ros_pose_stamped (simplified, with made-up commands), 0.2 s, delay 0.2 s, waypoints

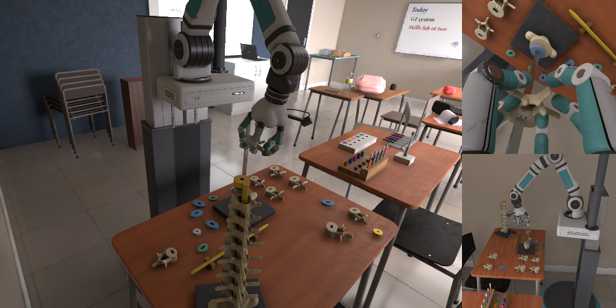R 454 -5 250, -23 -6 -97, -15 -98 10, 41, tips 0 -27 144, 26 -8 144, 14 20 142, -15 29 145, -27 -13 144. Base. Camera 978 -493 574, -72 54 -44, 58 81 5
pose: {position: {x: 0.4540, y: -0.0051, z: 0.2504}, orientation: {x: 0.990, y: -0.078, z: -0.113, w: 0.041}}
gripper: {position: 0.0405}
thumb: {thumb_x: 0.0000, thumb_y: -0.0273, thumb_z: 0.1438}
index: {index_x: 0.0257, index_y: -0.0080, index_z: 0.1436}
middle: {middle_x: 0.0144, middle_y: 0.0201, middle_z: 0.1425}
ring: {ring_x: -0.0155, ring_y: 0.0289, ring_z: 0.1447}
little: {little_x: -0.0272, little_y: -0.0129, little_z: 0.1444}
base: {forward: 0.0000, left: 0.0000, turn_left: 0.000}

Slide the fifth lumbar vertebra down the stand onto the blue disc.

pose: {position: {x: 0.4539, y: -0.0051, z: 0.1596}, orientation: {x: 0.990, y: -0.077, z: -0.108, w: 0.041}}
gripper: {position: 0.0253}
thumb: {thumb_x: 0.0000, thumb_y: -0.0269, thumb_z: 0.1436}
index: {index_x: 0.0233, index_y: -0.0075, index_z: 0.1420}
middle: {middle_x: 0.0142, middle_y: 0.0198, middle_z: 0.1423}
ring: {ring_x: -0.0150, ring_y: 0.0209, ring_z: 0.1424}
little: {little_x: -0.0222, little_y: -0.0073, little_z: 0.1419}
base: {forward: -0.0006, left: 0.0003, turn_left: 0.000}
